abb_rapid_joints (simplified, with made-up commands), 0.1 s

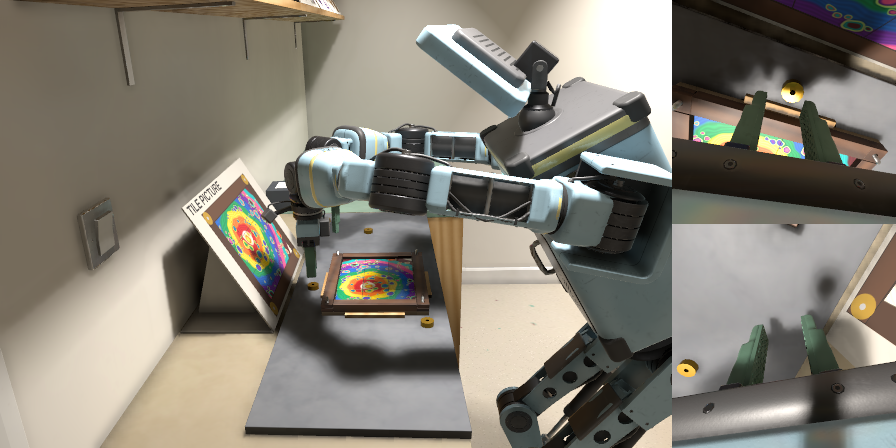R joints 117 35 -82 85 88 -96 -75, 582 -207 73, 0 1 -100, 83 56 1, 34. L joints 132 7 -108 66 -72 81 62, 593 29 70, 0 0 -100, 11 -99 0, 34. Torso joints 374. Base. Camera 410 1130 558, 11 -94 -33, -99 -9 -5
T_ROB_R: MoveAbsJ [117.2,35.2,-82.0,84.6,87.6,-96.0,-75.1], v10, fine, tool0;
T_ROB_R: g_MoveTo 34.0;
T_ROB_L: MoveAbsJ [132.1,7.0,-108.1,66.2,-71.6,80.5,61.7], v10, fine, tool0;
T_ROB_L: g_MoveTo 33.9;
Set_torso [374.4];
Set_base [0.0,0.0,0.0];

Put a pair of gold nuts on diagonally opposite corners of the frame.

T_ROB_R: MoveAbsJ [117.4,39.9,-82.7,82.9,87.4,-95.9,-89.6], v300, fine, tool0;
T_ROB_L: MoveAbsJ [130.8,5.4,-108.5,64.8,-72.1,79.4,62.0], v150, fine, tool0;
Set_torso [375.6];
Set_base [-0.1,0.1,0.0];
